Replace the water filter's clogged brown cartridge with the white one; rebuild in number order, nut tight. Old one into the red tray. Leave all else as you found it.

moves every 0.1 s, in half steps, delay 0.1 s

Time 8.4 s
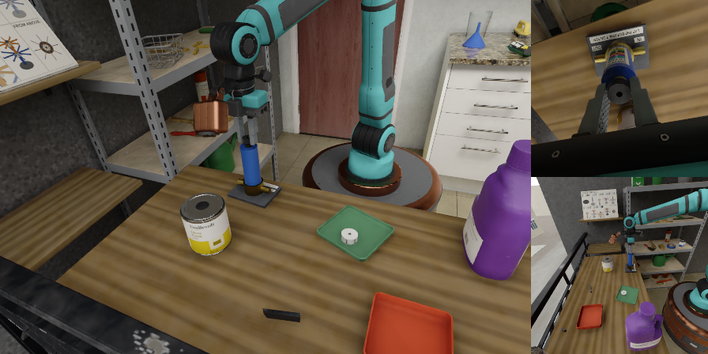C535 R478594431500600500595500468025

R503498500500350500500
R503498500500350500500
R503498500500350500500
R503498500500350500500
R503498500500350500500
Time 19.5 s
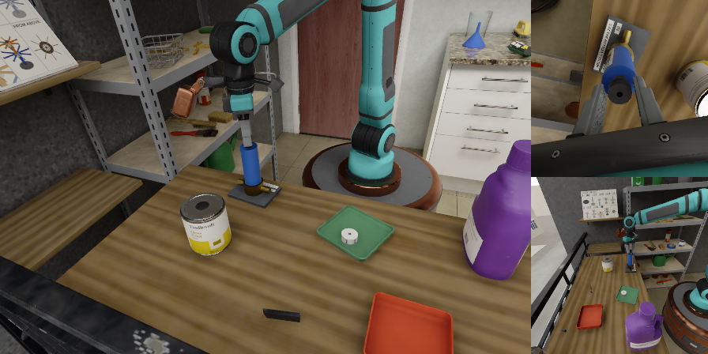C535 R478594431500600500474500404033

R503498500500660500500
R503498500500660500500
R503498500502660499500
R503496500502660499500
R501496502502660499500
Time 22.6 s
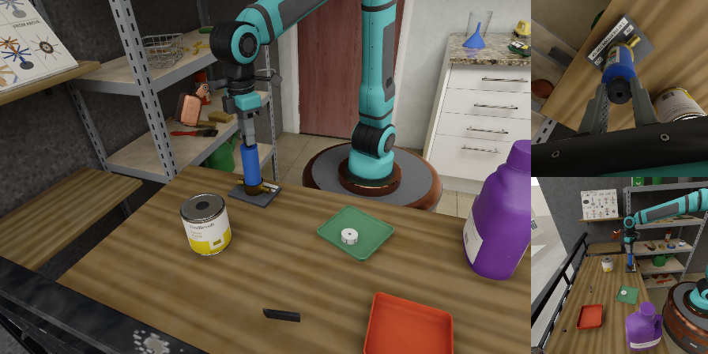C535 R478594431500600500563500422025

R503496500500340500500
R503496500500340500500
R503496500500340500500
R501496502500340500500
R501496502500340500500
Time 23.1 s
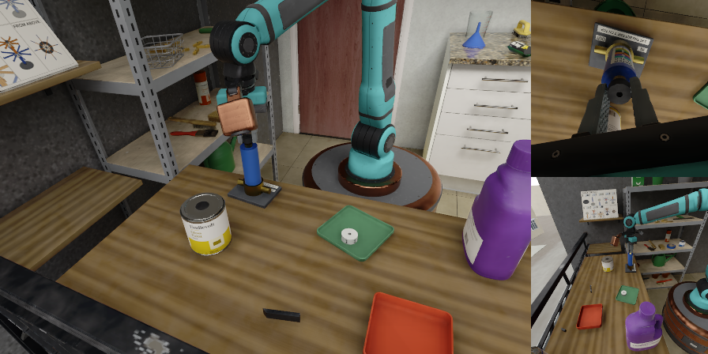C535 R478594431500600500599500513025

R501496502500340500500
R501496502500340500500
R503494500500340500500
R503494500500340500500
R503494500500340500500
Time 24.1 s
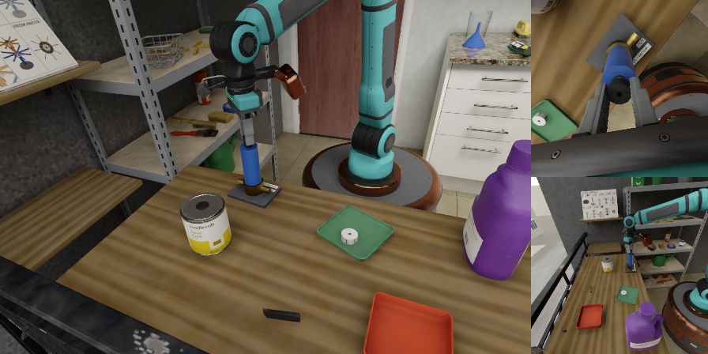C535 R478594431500600500456500590025

hold
hold
hold
hold
R501496502500502500510
R501496502500510500507
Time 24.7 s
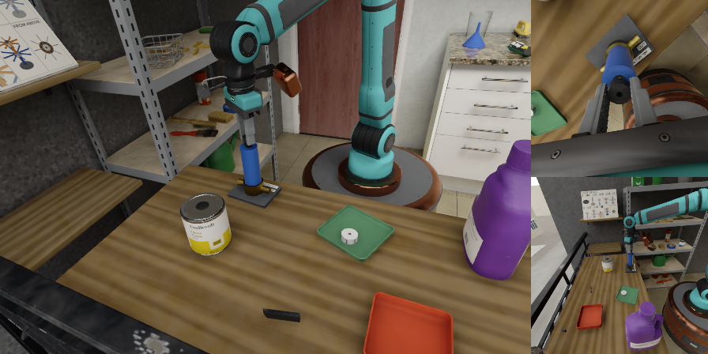C535 R478594431500600500451500587029

R501498502500548500500
R501500502500590500500
R503500500500626500500
R504498502500646500500
R504498502500654500500
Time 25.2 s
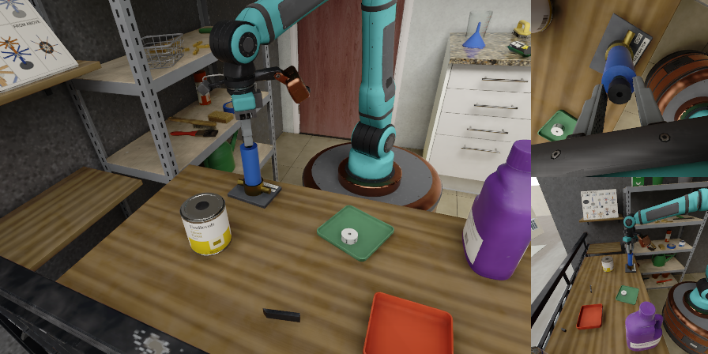C535 R478594431500600500502500600032

R501498502498658501500
R501498502498660501500
R501498502498660501500
R503496500498660501500
R503496500498660501500
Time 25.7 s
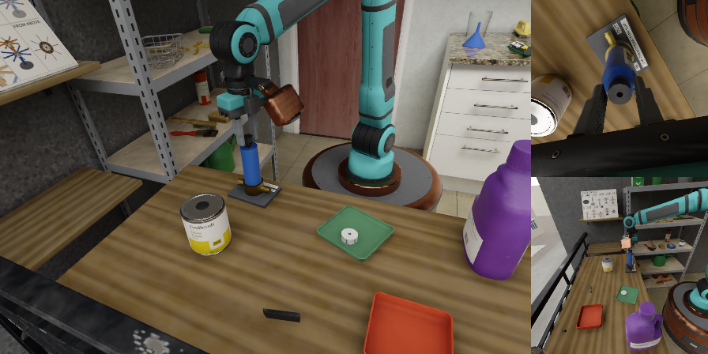C535 R478594431500600500586500551032

R503496500498660501500
R504498502500660500500
R502498503500660500500
R501498502500660500500
R503498500498660501500
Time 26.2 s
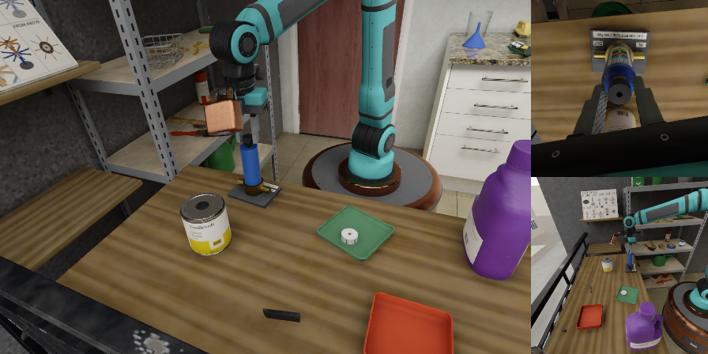C535 R478594431501600500588500453032

R503496500500660503500
R503496500501660502500
R503496500501660502500
R503498500500660500500
R503498500500660500500
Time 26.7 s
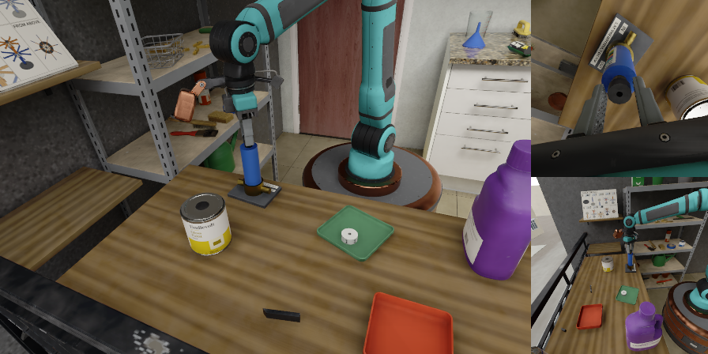C535 R478594431500600500505500400032

R501498502500660500500
R501498502500660500500
R501498502500660500500
R503496500500660500500
R504496502502660499500
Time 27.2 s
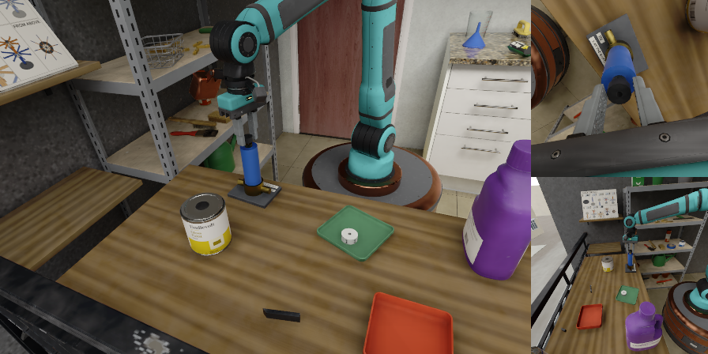C535 R478594431500600499417499444032

R503498500502660499500
R501498502502660499500
R501498502500654500500
R501496502500616500500
hold
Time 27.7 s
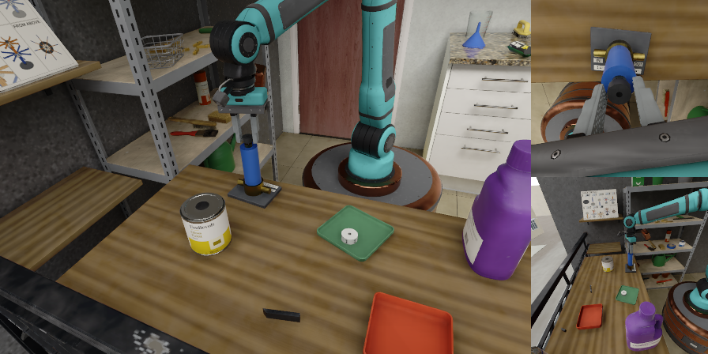C535 R478594431500600500410500544032

hold
R503498500500510500489
hold
hold
hold
R503498500500492500494
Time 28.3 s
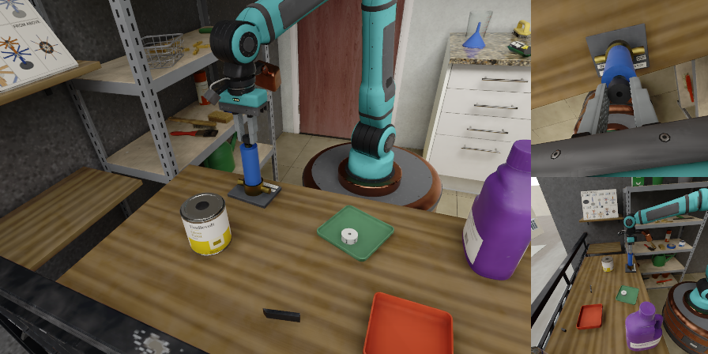C535 R478594431500600500414500551025

R503498500500454500500
R503498500500410500500
R503498500500372500500
R501498502500352500500
R501498502500344500500
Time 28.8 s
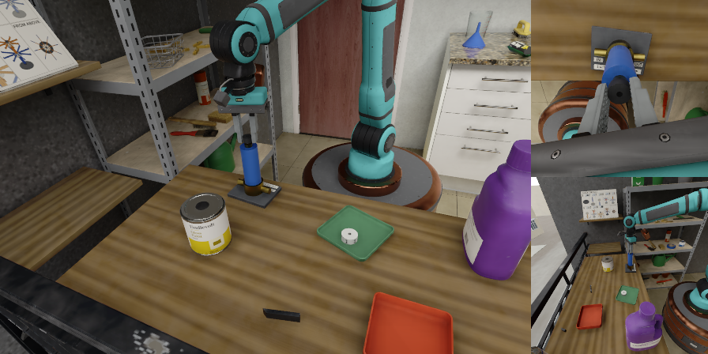C535 R478594431500600500400500501025

R501498502500340500500
R503498500500340500500
R503498500498340501500
R504498502498340501500
R504498502498340501500
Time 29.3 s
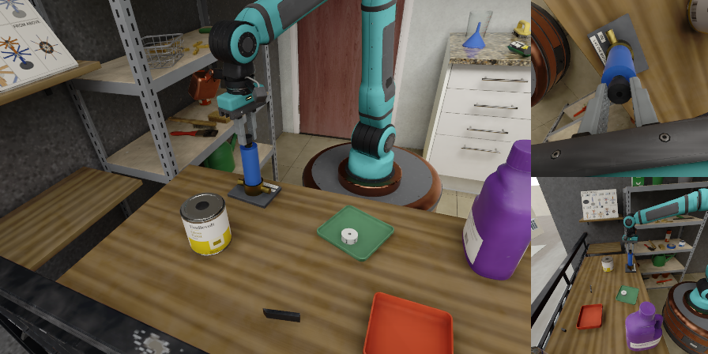C535 R478594431500600500447500415025

R502498503498340501500
R501498502500340500500
R501498502500340500500
R503498500500340500500
R503496500500340500500
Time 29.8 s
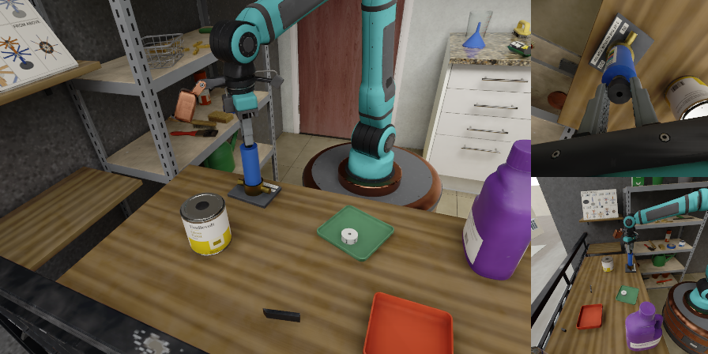C535 R478594431500600500546500411025

R503496500499340498500
R501496502499340498500
R501496502499340498500
R501498502499340498500
R504498502500340500500
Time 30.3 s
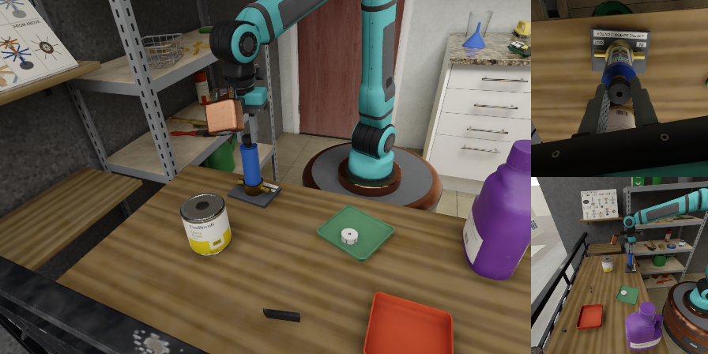C535 R478594431500600500600500493025

R503498500500340500500
R503496500500340500500
R501494502500340500500
R501494502500340500500
R501494502500340500500
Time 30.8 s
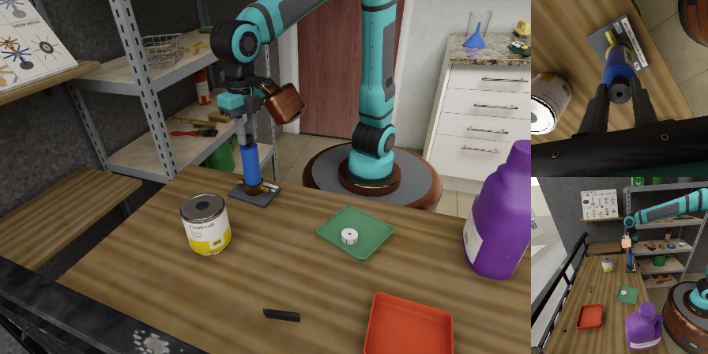C535 R478593431500600499557501582025

R503496500500340500500
R503496500503340500500
R503496500503348500500
R503496500501386502500
R501496502500430500500
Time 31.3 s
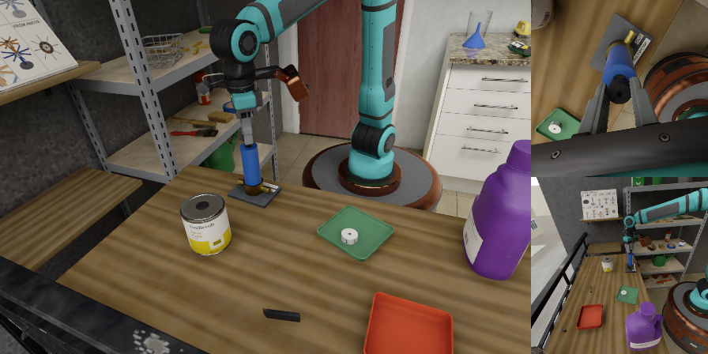C535 R478593431500600500463500593025

hold
hold
hold
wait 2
R503484500
R503470500
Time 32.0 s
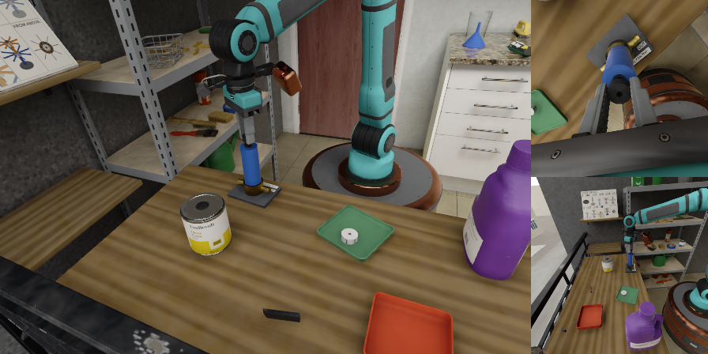C535 R478593431500600500451500587025

R508442497
R514422489
R536422462500504500500
R560436433500510500500
R583468405500514500500
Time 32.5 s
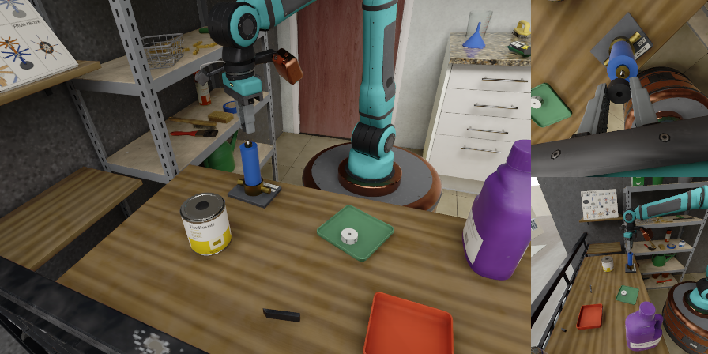C535 R481582427500600500452500588025

R596498389500516500500
R598534388500518500500
R593564395500518500500
R581596409499516498500
R571618425
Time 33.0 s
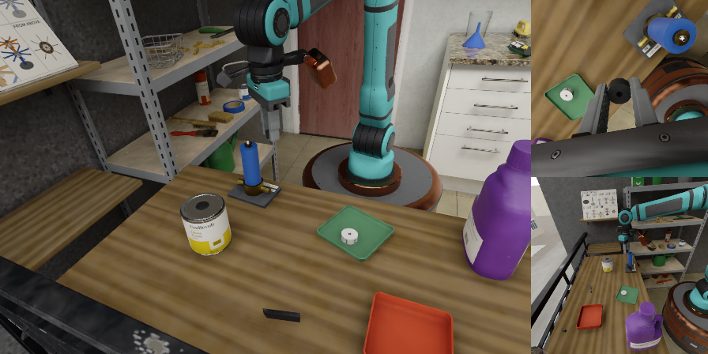C535 R498587407500600501463499593025

R554638443
R542650457
R528656471
R520656480
R511642489498500501500
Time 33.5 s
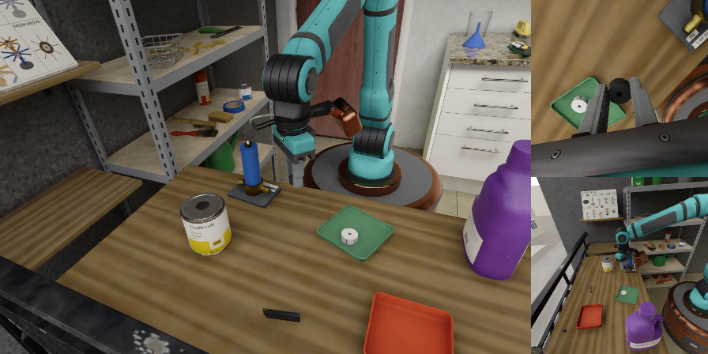C535 R505612398500600500465500594025

R508622497
R506590501
R504562502
R503542500
R503530500
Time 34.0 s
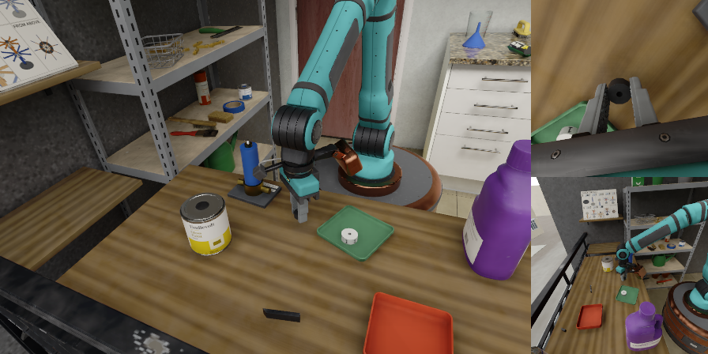C535 R506632397500600500465500594025

R501518502
hold
R501502502
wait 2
R501500502500500500513
hold
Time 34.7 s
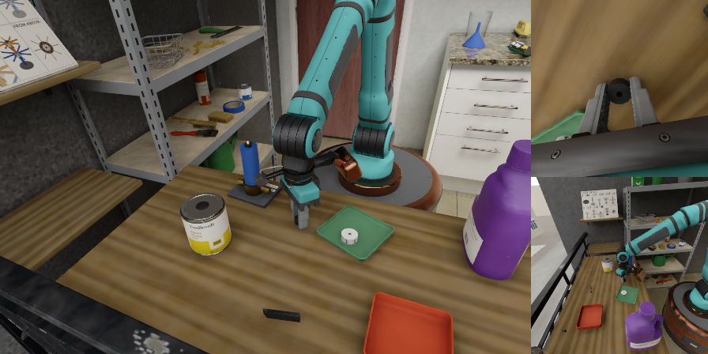C535 R507634397500600500465500594025

R500498500
R500492500
R501484502
R501472502
R501442502
